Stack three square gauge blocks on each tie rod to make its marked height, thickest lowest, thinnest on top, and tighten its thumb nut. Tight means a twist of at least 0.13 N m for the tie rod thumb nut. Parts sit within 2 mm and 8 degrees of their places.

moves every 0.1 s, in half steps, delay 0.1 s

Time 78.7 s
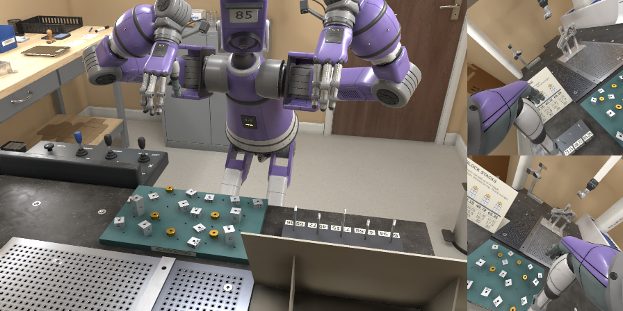C529 R461599490500600500470500405096t515488623i521606624m504606625r487607622e409590538 L548584462500600500530500595096t515512623i521394624m504394625r487393622e602593500

hold
R500494500 L500494500
R500482502e502482502 L500482502e500484502
R500466502e502466504 L500466502e500468504
R500452502498500500500e504456504 L500452502498500500500e498456504
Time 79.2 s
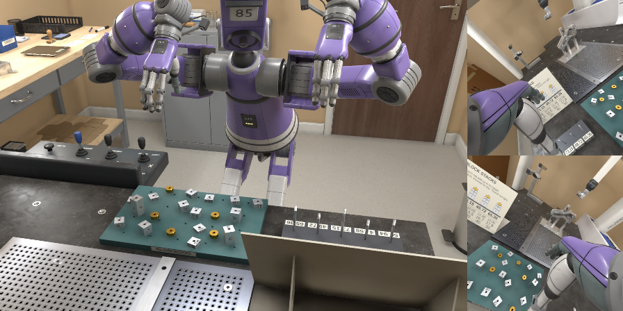C529 R461594490500600500470500405096t515488623i521606624m504606625r487607622e410586539 L548580462500600500530500595096t515512623i521394624m504394625r487393622e601589500

R502446502e506454504 L500446502e494452504
R502452500e506458502 L500450502e494456502
R500458500e506462502 L502458500e496460502
R500458500e504462504 L500458500e498460504
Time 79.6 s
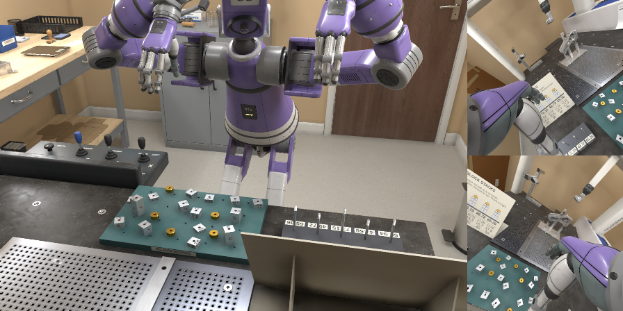C529 R461583490500600499470499405096t515488623i521606624m504606625r487607622e411577540 L548568462500600499530501595096t515512623i521394624m504394625r487393622e600579501

R500460500e504464504 L500460500e498462504
R500462500e504466504 L500462500e498464504
R500466500e504468504 L500466498e498468504
R498476498e502476502 L500476498e498474502
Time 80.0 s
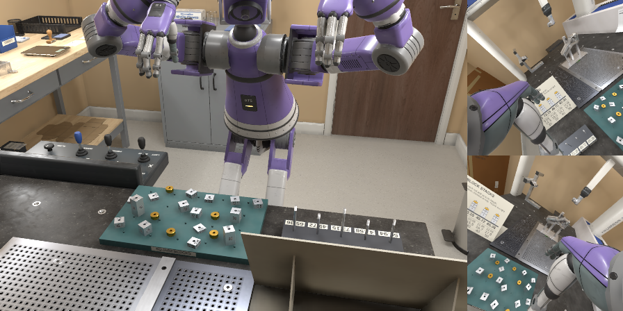C529 R461574490500600499470499405096t515488623i521606624m504606625r487607622e412569540 L548560462500600499530501595096t515512623i521394624m504394625r487393622e599570501

R498488496e498482504 L498488496e504480504
R500498496502500500500 L498498496502500500500
L500506498
R500502500
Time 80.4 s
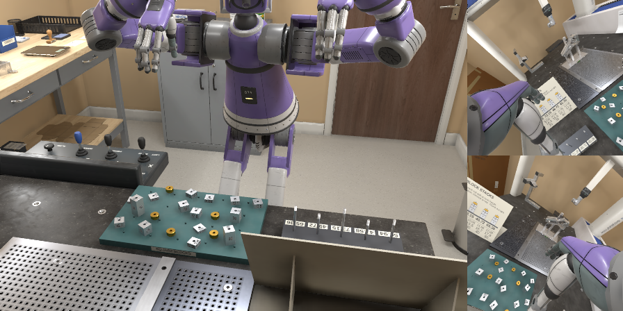C529 R461574490500600501470501405096t515488623i521606624m504606625r487607622e412567541 L548559461500600500530499595096t515512623i521394624m504394625r487393622e600568502

hold
hold
R486508514498502500500e482498520 L494514504498504500500e512502508
R470520528500506500500e462496542 L488536506498508500500e526512516
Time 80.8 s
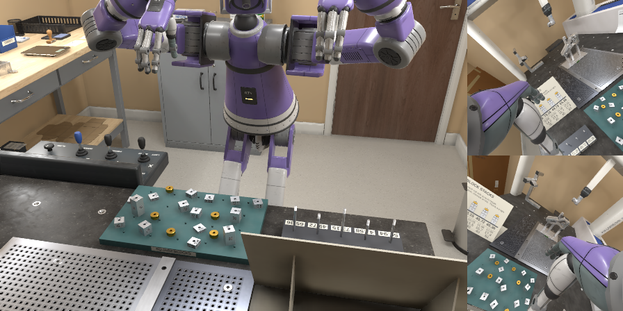C529 R460574491500600500470500405096t515488623i521606624m504606625r487607622e410567543 L548561462500600500531500595096t515512623i521394624m504394625r487393622e601569503

R452530542500508500500e448494566 L482556512500514500500e534516522
R440536554500510500500e440492590 L478572514500518500500e538524522
R436542560500510500500e440494604 L476582514500518500500
R436542560500512500500e450496606 L474582514500520502500
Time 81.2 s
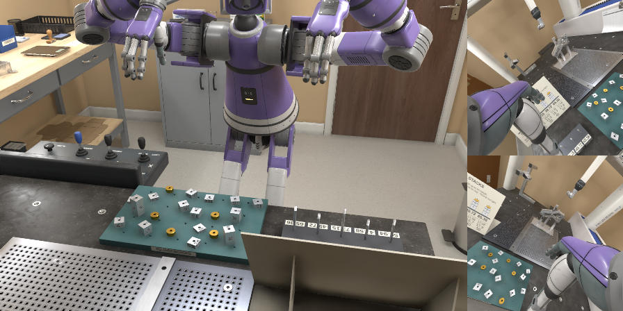C529 R448582502499600500463499407096t515488623i521606624m504606625r487607622e398566561 L543576464501600499542500591096t515512623i521394624m504394625r487393622e608574507

R436542558500512498500e458516598 L474580514500520502500
R436542558500510498500e466536588 L476580514502518500500
R434544558502510500500e470542590 L476582512502518500500
R434544558502512500500e478540594 L474580512500520502500
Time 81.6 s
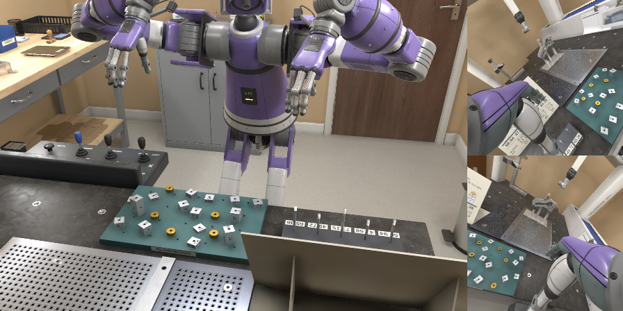C529 R433592515500600499455500411096t515488623i521606624m504606625r487607622e390572582 L537594467500600500555500583096t515512623i521394624m504394625r487393622e613582510

R438542558500512500500 L476578514500520502500
R438542558500512502500 L476580514500518500500
R436542560500510502500 L474582514500518500500
R436542558500510500500 L476580514500518500500
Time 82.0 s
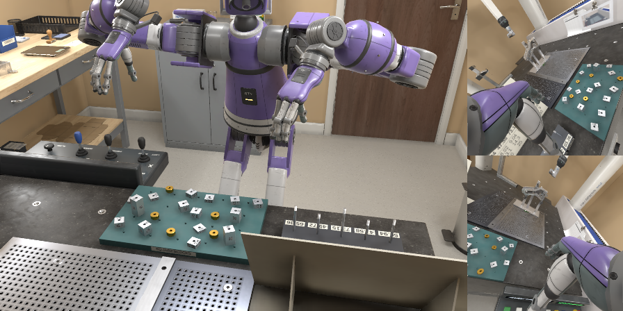C529 R419602528500600499448499415096t515488623i521606624m504606625r487607622e389581605 L532612470500600500567500574096t515512623i521394624m504394625r487393622e615588512

R448536548502510500500 L482564512500516500500
R464524532 L486546508500512502500
R482512514500502500500 L494524502
R494504504500502500500 L498506500
